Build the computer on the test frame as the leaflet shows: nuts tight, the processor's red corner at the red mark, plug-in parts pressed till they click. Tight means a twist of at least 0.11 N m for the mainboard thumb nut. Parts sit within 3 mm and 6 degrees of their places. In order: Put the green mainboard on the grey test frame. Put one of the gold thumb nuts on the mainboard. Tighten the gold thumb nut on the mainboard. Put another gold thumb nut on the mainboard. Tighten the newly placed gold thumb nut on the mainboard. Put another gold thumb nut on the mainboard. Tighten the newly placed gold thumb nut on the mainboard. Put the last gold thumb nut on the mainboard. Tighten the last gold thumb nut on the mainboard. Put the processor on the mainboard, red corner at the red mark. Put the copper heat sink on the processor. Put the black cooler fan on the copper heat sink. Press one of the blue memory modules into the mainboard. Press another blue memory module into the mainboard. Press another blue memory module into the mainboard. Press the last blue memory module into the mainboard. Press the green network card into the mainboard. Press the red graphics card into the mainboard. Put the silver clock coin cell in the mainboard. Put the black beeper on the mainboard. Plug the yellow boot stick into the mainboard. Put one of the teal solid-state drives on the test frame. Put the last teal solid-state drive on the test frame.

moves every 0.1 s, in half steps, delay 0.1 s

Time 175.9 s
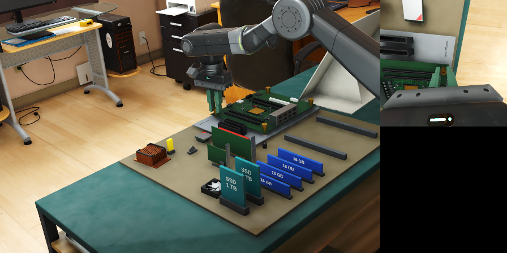C526 R504660607500600500427500568014e556572535

R502498498500604500500
R502498498500602500500
R500498498500602500500
R500498498500602500500
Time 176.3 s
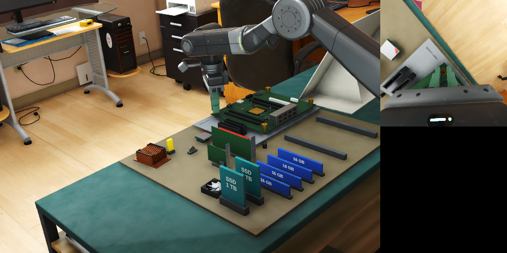C526 R503660607500600500497500600014e556572535

R500498498500602500500
R503498496500604500500
R503498496500604500500
R501498496500602500500
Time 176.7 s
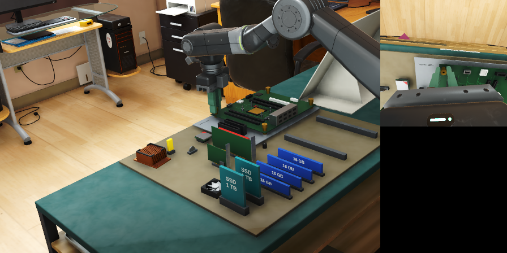C526 R504660607500600500569500573014e556572535

R501498496500602500500
R501498496500602500500
R501498496500602500500
R501498496500602500500
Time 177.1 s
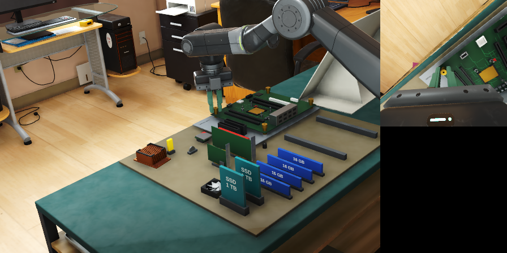C526 R504660607500600500600500503014e556572535

R501498496500604500500
R501498496500604500500
R501498496500602502500
R501498496500602502500
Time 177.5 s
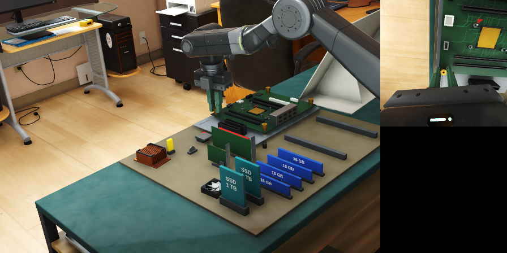C526 R504660607500600500573500431014e556572535

R500498498500602500500
R500498498500602500500
R500498498500602500500
R500498498500604502500
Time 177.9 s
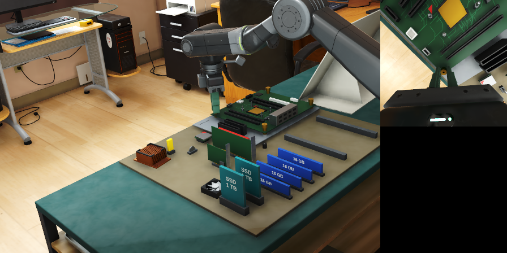C526 R504660607500600500504500400014e556572535

R500498498500596502500
R500498498500560500500
R500498498500524500510
R500498498500506500507
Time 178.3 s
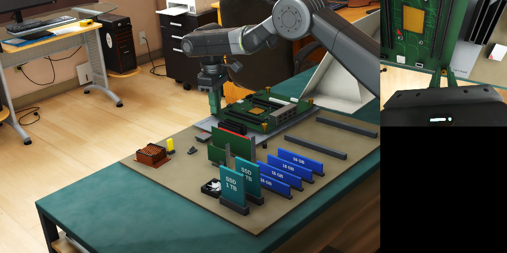C526 R504660607500600500450500413014e556572535

R500498498500492500500
R500498498500454500500
R500498498500418500500
R502498498500402500500
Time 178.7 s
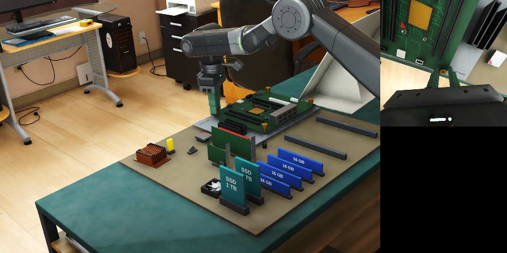C526 R503660607500600500471500404021e556572535

R502498498500398502500
R502498498500398502500
R502498498500398500500
R502498498500396500500
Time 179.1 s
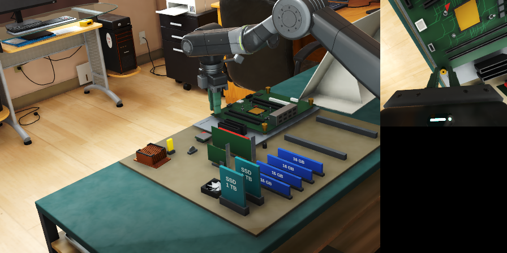C526 R503660606500600500546500411021e556572535

R502498498500404500500
R502498500500442500500
R500498498500482500479
R500498498500498500500
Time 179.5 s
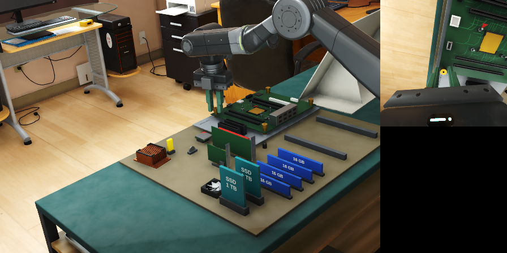C526 R503660607500600500586500449021e556572535

R502498498500504500500
R502498498500524500500
R502498498500546500500
R502498498500558500500
